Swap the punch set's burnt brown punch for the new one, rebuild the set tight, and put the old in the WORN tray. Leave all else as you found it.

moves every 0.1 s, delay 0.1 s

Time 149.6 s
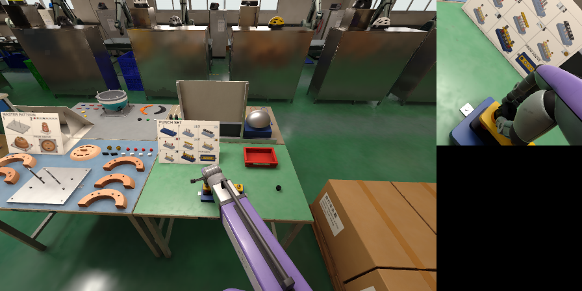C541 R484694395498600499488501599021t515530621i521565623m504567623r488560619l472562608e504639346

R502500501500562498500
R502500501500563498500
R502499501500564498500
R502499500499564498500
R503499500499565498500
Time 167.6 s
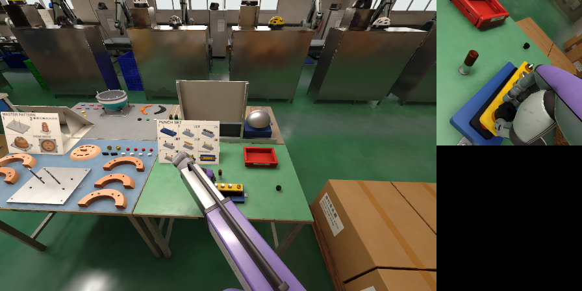C541 R484695396500600500598500522028t515527622i521570623m504569623r488565620l472566607e471641368

R500499498501436500500t500493500i500504500r500510500
R500498498501436501500t500497500r500506500l500506500
R500498498501436501500
R501498498501437501500l500503500
R501499498502438501500
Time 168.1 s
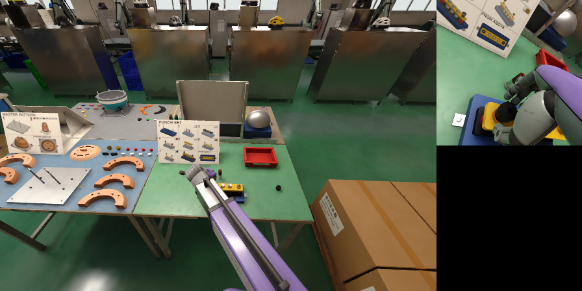C541 R484695395500600498530502595041t515520622i521575623m504575623r488576620l472577607e488640348

R502498498502442501500
R502498499501444502500
R502498499500444502500
R502499500500442502500
R502499500500439502500
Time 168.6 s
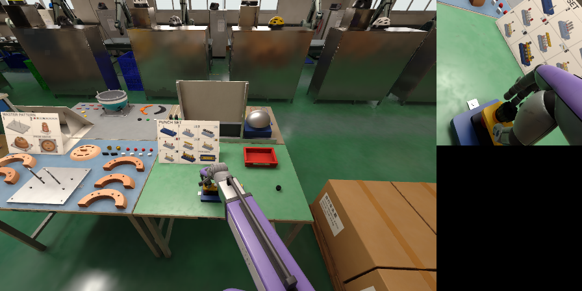C541 R484695395501600499440501580041t515520622i521575623m504575623r488576620l473577607e510640350

R502498500500438502500
R502498500500436502500
R502498500499436501500
R502498501499436501500
R502498501499436500500
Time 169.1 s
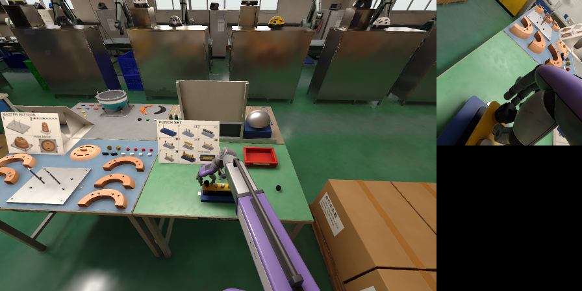C541 R484695394501600501400501490041t515520622i521575623m504575623r488576620l473577607e518641373

R502499501499436500500
R501499500498439500500t500502500i500499500m500498500r500497500l500497500
R501498500498447500500t500506500i500495500m500494500r500493500l500494501
R501498500499460500500t500509500i500492500m500491500r500490500l500491500
R501498500499477500500t500511500i500490500m500490500r500494500l500493500
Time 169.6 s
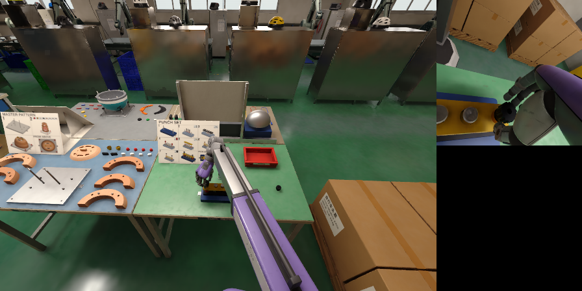C541 R485695395500600501451500413034t515523622i521572623m504571623r488571620l473573608e504641396

Rt500503500m500495500r500494500
Rt500497500m500496500l500496500
R500499499500500499500t500505498i499499499m500498499r500495500l500495500
Rt501513496i499496499m500497499
Rt501520494i499492498m500495498
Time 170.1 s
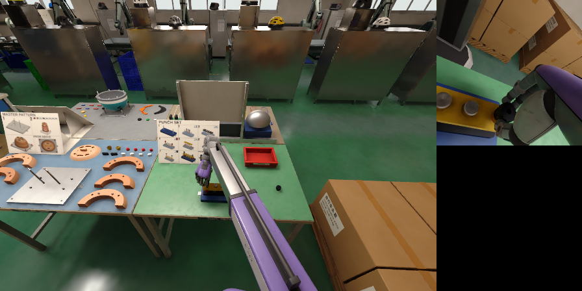C541 R485695395500600500463500407024t515526622i521566623m504565623r488562620l473564608e499641398

R501499499500513500500t502527490i500486497m500492497
R500499498500531500500t503528489i500484496m501491497
R500499497500547500500m501490496r500499500l500499500
R500499498501554501500t503526490
R499499498501558501500t503528488i498485495m500489495
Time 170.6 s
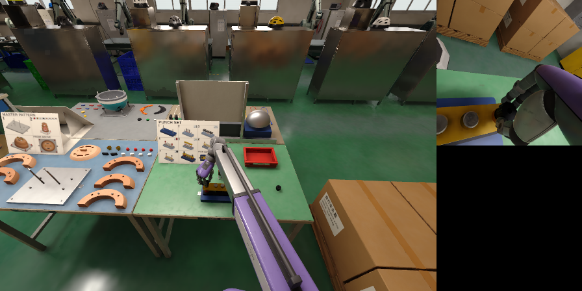C541 R485695395501600499428500430020t515529622i522564623m504565623r488561620l473562608e506641395

R499499498501559501500m500489496
R499499499500560500500i498485496
R499499499501560500500
R500499500501559500500
R500499500502559500500
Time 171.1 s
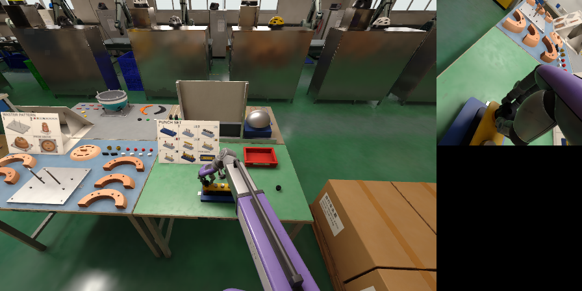C541 R484695395501600499402501520020t515529622i521564623m503565623r488560620l473562608e518641372

R500499500502559500500
R500499500502559500500
R500499500501558500500
R500499500501558499500
R501499500501557499500
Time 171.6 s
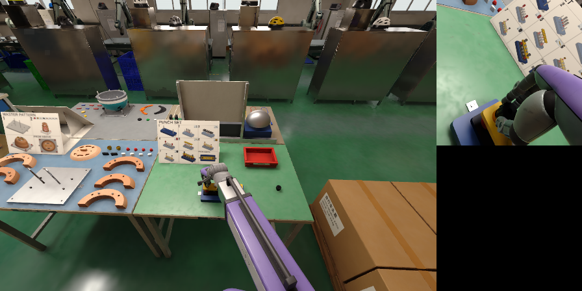C541 R484695395499600499461501592020t515530621i521564623m503565623r488560620l473562608e509640349

R501499501501558499500
R502499501501559499500t503525489i499484495m501487495
R502499501500560498500
R502499500500551498500
R502499499500537498500
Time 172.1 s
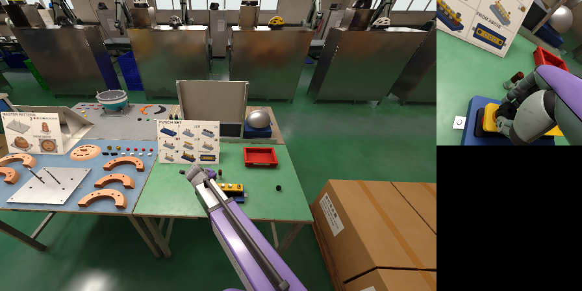C541 R484695396499600500553501585020t515530621i522564623m503566623r488560620l473562608e488640347

R502499499500521499500
hold
hold
hold
R502499498499511500500
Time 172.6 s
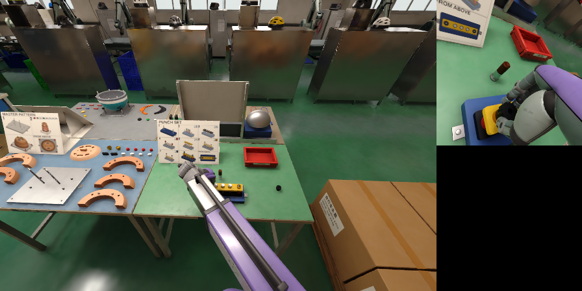C541 R484695396500600501573500569020t514530621i522563623m504566623r488560620l473562608e480641352

R502499498499523500500
R502499499500532500500
R502499498500534500500
R502499498499528500500
R502499498499519500500
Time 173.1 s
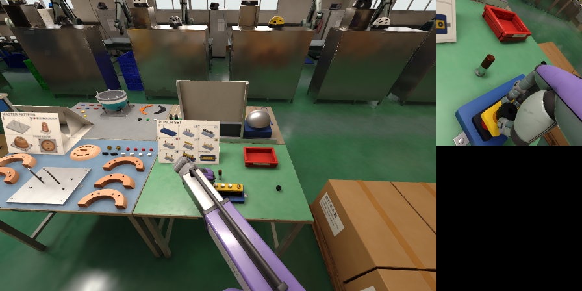C541 R484695396500600501594500535020t512530621i522563622m504567624r488560620l473562608e474641359

R502499497499510500500t508526489i498486496m501485494
hold
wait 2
R501499499500500500500t509526489
hold
hold
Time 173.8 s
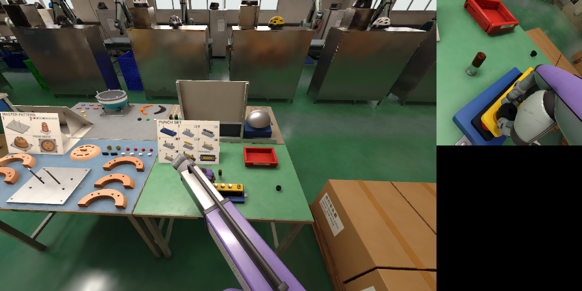C541 R484695396500600501597500524020t513530621i522562622m504567624r488560620l473562608e471641364

hold
R501499499500500500500
hold
Rt509527489
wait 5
Rt506522492i499490497m500488495
Rt502508498i499496499m500495499
Rt500499500i500501500m500501500
Rr500501500l500501500
Ri500501500m500501500r500502500l500502500
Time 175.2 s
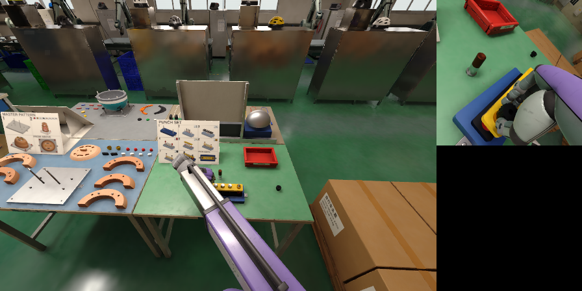C541 R484695397501600501597499524023t515528622i522564623m504568624r488560620l473562608e471641365

Rt500500499m500501500
Rt500498500i500502500m500503500r500503500l500503500
Rt500493500i500507500m500506499r500508500l500508500
Rt501493500i499511500r500512500l500510500
Rt500496500i499508500m500502499r500509500
R501498500i500502500m500499500l500505500
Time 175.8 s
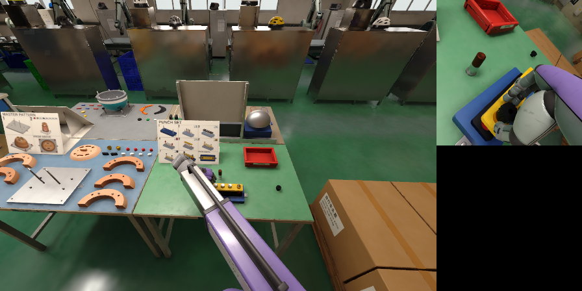C541 R484695397500600501597499524037t515522622i521573623m504574623r488571620l473572608e471641365

R501493498t500499500i500501500m500501500r500503500l500504500
R502487497499500500500l500503500
R506480496499496500500i500501500
R512476498500489500500l500501500
R527479501500474501500
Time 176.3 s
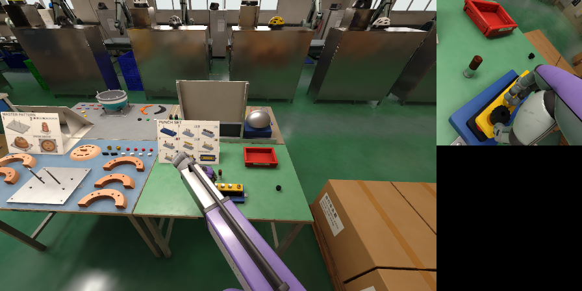C541 R485690396500600500596500527040t515521622i521575623m504575623r488575620l473577607e472638364

R541487502500460501500
R553496502500448500500
R559501502501441500500
R559505502501440500500
R556507501501442501500
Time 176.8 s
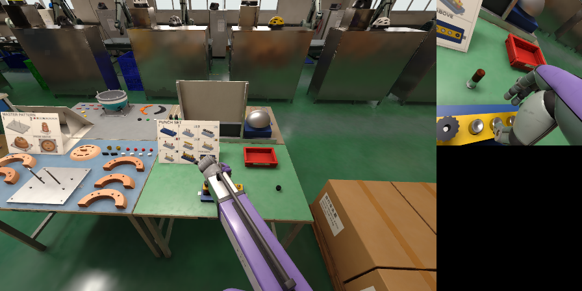C541 R506686397500600499553501585040t515521622i521575623m504575623r488575620l473577607e500633351

R553508502501446501500
R552508502501449501500
R552509503502453501500
R554511503502460501500
R558512504502469501500
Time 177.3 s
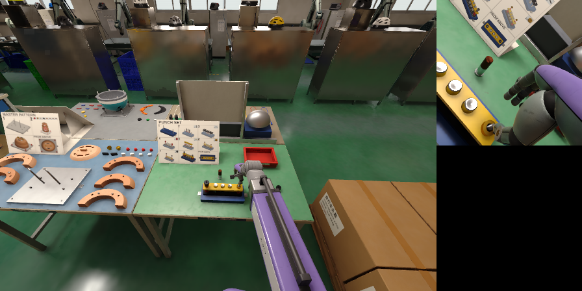C541 R530691398500600499471501596040t515521622i521575623m504575623r488575620l473577607e539636348

R560514504501481501500
R561515504
R559515503
R560515504
R559516504
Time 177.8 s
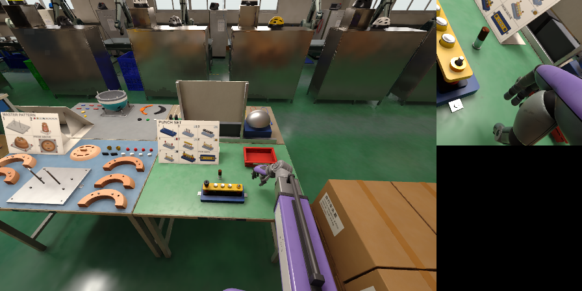C541 R558698400499600500451499587040t515521622i521575623m504575623r488575620l473577607e568642353

R559516504
R557516503
R553514503
R542512502
R531508501
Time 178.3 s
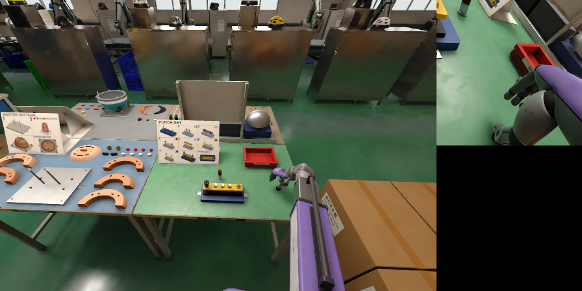C541 R584705403499600500451499587040t515521622i521575623m504575623r488575620l473577607e591649357

R516504500
hold
R501499500500500499500
hold
hold
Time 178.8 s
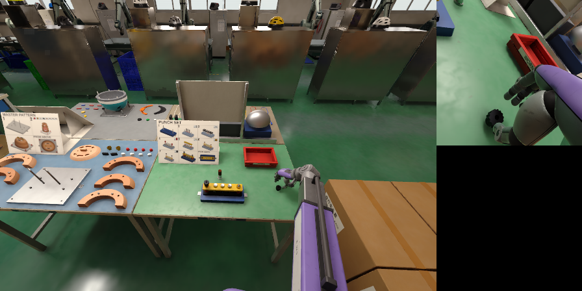C541 R590707403500600500451500587040t515521622i521575623m504575623r488575620l473577607e598651358

R500505499
R501514500
R502520500
R502520500i500501500m500499500r500499500l500499500
R501517499t500503500i500497500m500496500r500495500l500496500
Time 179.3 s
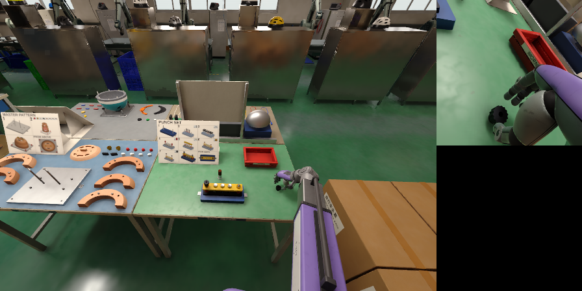C541 R591713403500600500451500587040t515521622i521575623m504575623r488575620l473577607e598655359

R500512499t500507500i500494500m500492500r500492500l500492500
R500507499t500510500i500491500m500490500l500492500
Rt500509500i500490500m500495500r500494500l500492500
Rt500503500i500496500m500495500r500495500
Ri500500499m500498499r500495500l500496500
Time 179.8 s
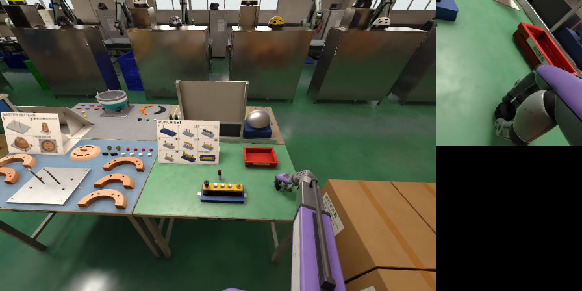C541 R591717403500600500451500587024t515528622i521567623m504567623r488566620l472567607e598660359

Rt501509497i499496499m500496499
Rt502516494i499492498m500495498
Rt502517494i499491498
R500497499t501517495i500490498m501493498r500498500l500499500
R499491499t501515495
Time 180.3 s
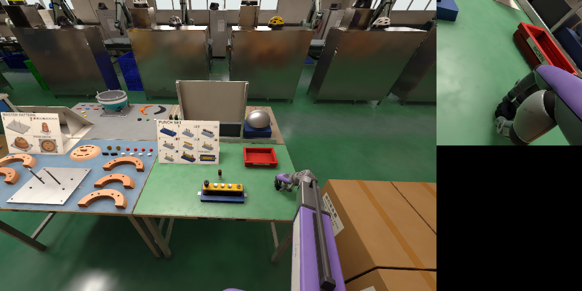C541 R591717403500600500451500587022t516530621i521567623m503566623r488562620l472564607e598660359

R496484499500497500500t500510497i500493499m501494498
R485475497500490500500
R472469495500481500500
R458467492500467500500t500512496i499492498m500493497
R449470490500455500500t501514495i499491498
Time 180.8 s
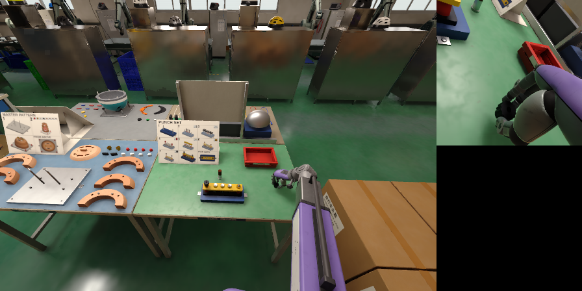C541 R584707402500600500437500578022t515529621i521567623m504566623r488560620l472563607e596653360

R445473490500446501500t501516495i499490498m500492498
R444475490499440501500
R444477490499438501500m501493498
R442478491499437501500
R441479491499438501500
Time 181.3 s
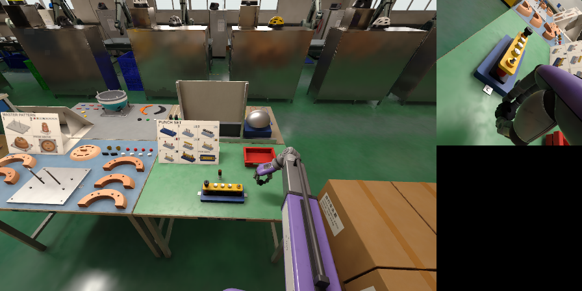C541 R558696397501600501400501497022t515530621i521567623m504566624r488560620l472563607e582642375

R442480491499441501500
R446483491499450500500
R454487492499461500500
R468495494499476500500
R481502496499487501500
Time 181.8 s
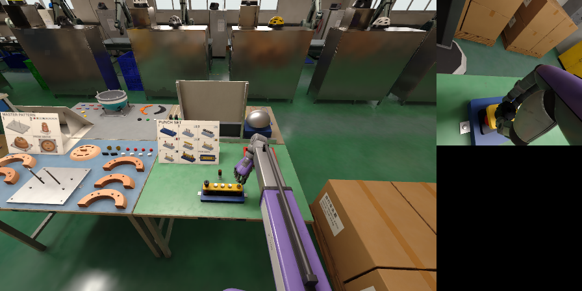C541 R533688394501600501434501425022t515530621i521567623m504566624r488560620l472563607e551635391

R492503498499495501500
hold
R500499499
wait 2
R501500499
R501502500
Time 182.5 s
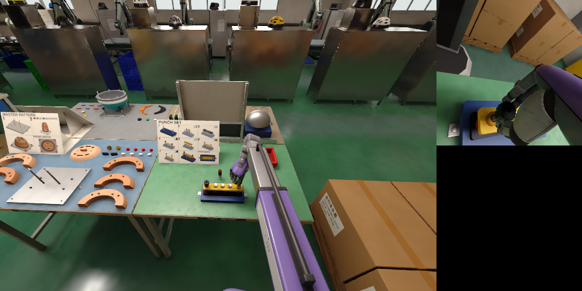C541 R529689393500600500439500420022t515530621i521567623m504566624r488560620l472563607e544637393

R501504500
R501504500
R501504499
R501503499
R500504499i500491498m500492497
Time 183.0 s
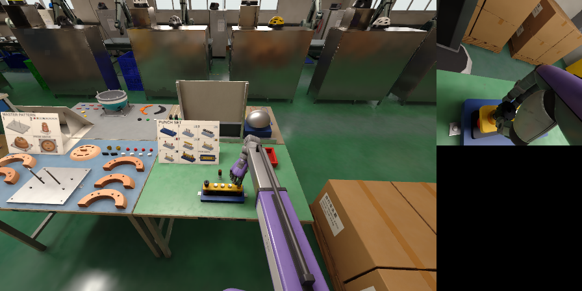C541 R530691393500600499439500421022t515530621i521567623m504566624r488560620l472563607e544638393

R500504499
hold
R501501499
hold
hold
R500499499500519500500
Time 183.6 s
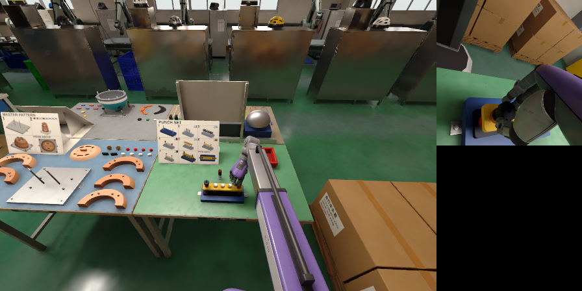C541 R530693393500600499439499420022t515529622i521566623m504565623r488560620l472563607e544640393

R500499499500539500500
R500499498501555500500
R501500498501560500500
R500500498501562500500
R500499499500563500500
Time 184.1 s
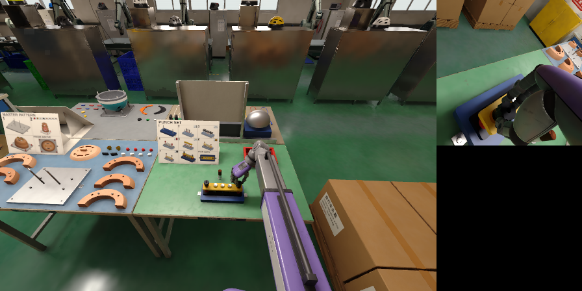C541 R529693393500600500402500480021t515529622i522566623m504565623r488560620l472563607e555640375

R500499499501563500500
R500500499501564500500
R500500499501563500500
R500500499501562500500
R500500499501560499500
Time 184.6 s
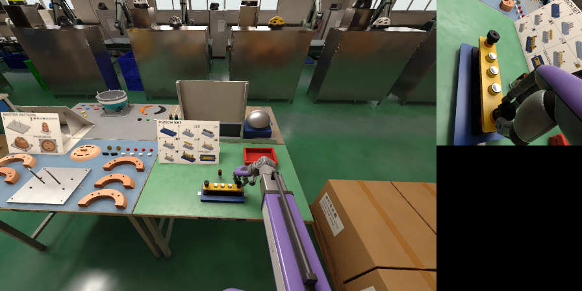C541 R529693393500600498426501568021t515529622i522565623m504565623r488560620l472563607e551639353

R500500499501558499500
R500500500501555499500
R500500500501554498500
R501500500501556498500
R501500500500559498500
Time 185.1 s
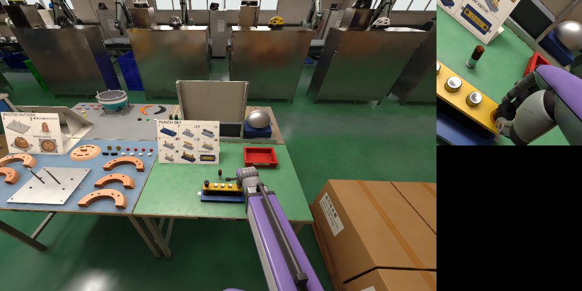C541 R529694393498600499512501599021t515530622i522566623m504566623r488560620l472563607e534639341

R501500500500562498500
R501500500500564498500
R502500500499564498500
R502500500499564499500
R502500500499563499500
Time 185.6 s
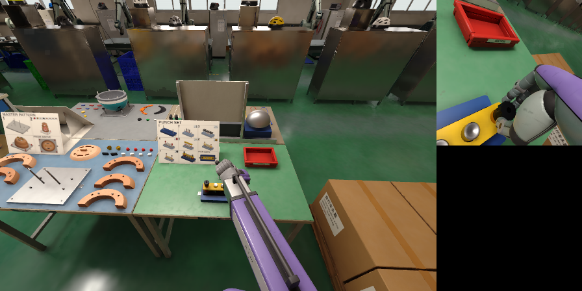C541 R529694394499600501590501543021t515530622i522566623m504566623r488560620l472563607e514639354

R502500499499563499500
R502500499498558499500t500509497i499496499m500495498
R501499499498547500500t500501500i500499500m500499500
R501499499498524500500t500499500i500501500m500501500r500501500l500501500
R500500499498493500500i500501500m500501500
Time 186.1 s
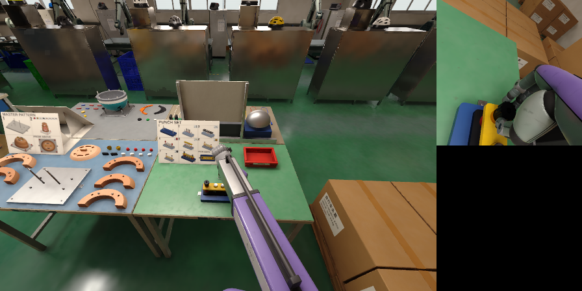C541 R529694394500600502587501450022t515528622i521566623m503566623r488560620l472563607e510640379

R500500499499465500500i500501500m500501500r500502500l500502500
R500499499500448500500t500499500i500501500m500501500r500502500l500502500
R500498498500439500500t500496500i500505500m500505500r500505500l500505500
R500498498500436500500t500491500i500510500m500508500r500511500l500511500
R499498498500436500500t500493500i500508500r500512500
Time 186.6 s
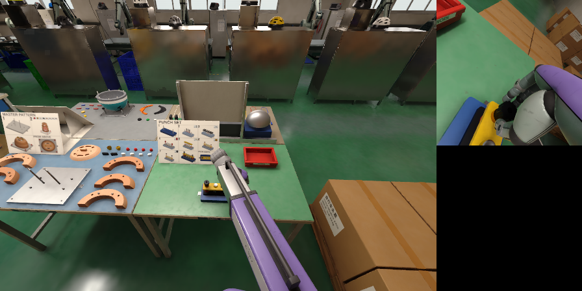C541 R529694394499600500600501498028t515526622i522569623m503569623r488563620l472566607e509640367

R500498499501436500500t500496500i499503500
R500498498501436500500l500503500
R500499498502436500500m501500499l500502500
R500499497502437500500i500499500
R502498498502440500500
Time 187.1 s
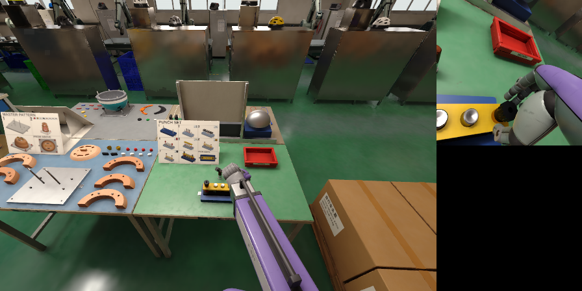C541 R528694394500600498552502586041t515519622i521576623m504575623r488575620l472577607e523639345

R503497499501443501500
R503498500501445501500
R502498500501444501500
R502498499501441501500
R502498499500439501500
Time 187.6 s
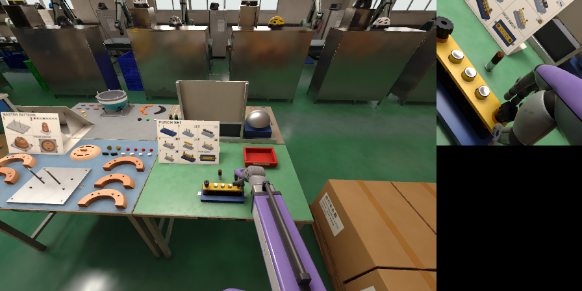C541 R529694393501600499461501592041t515519622i521575623m504575623r488575620l472577607e543639344

R502498500500436502500
R502499500500436502500
R503499500500435501500
R503499500499436501500
R503498500499435500500
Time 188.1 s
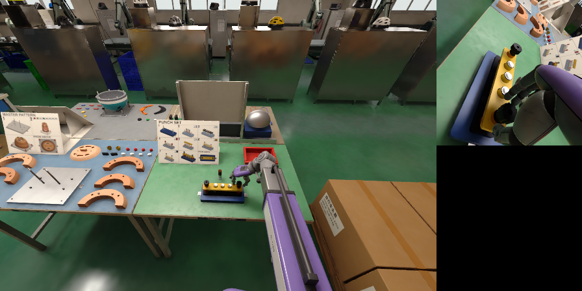C541 R529694393501600501401500516041t515519622i521575623m504575623r488575620l472577607e555640367

R502498501499437500500t500501500i500499500r500498500l500498500
R502498500499443500500t500505500i500495500m500496500r500494500l500495500
R502499500498453500500t500508500i500492500m500493500r500491500l500492500
R501499500499470500500t500511500i500490500m500490500r500494500l500492500
R501499500499485500500t500504500i500495500m500494500r500493499l500493500
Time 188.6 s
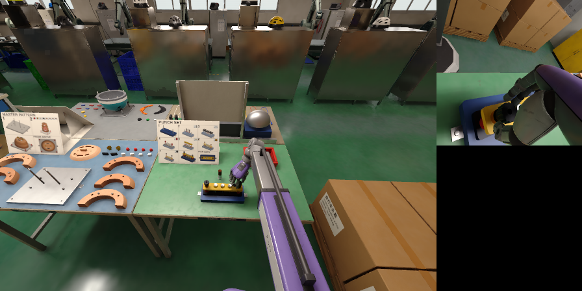C541 R530694393500600500434500425030t515525622i521569623m504570623r488568620l472571607e545640391

Rt500499500i500495500m500496501
Rt500503499m499500500r500495500l500496500
Rt501511497i500494499m500499499r500496500l500496500
R500499499500507500500t501517495i500491498m500496498
R500499499500525500500t501514495i499492498
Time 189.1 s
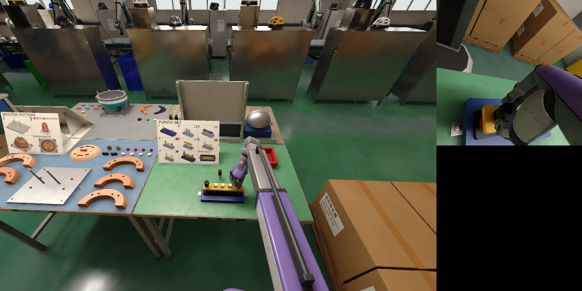C541 R530694393500600500440500420023t515528622i521565623m504567623r488562619l472564607e544640392

R500499498500544500500t501512496m500497499
R500499498501557500500i499492498m500497499
R499498498501561500500t501514496i500491498m500496499
R499498499501563500500t501516495i500490498
R499499499501563501500m500495498
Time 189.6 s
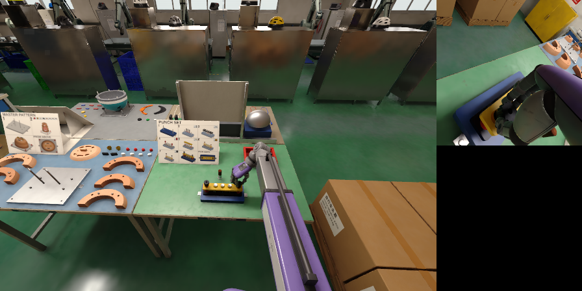C541 R529694393501600499401501486021t515529622i521564623m504566623r488560619l472562607e555640373

R500499499501563501500t502517494
R500499499501564500500
R500499500501563499500
R500499500501562499500
R500499500502559499500
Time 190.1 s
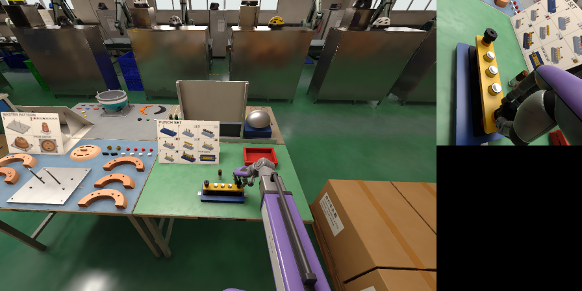C541 R529694393500600498431501572021t515530621i522564623m504567622r488560619l472562607e550639352

R501499500502557499500t502515495i499489497
R501499500501555499500
R501499500501555499500
R501499500501557499500
R502499500500561498500
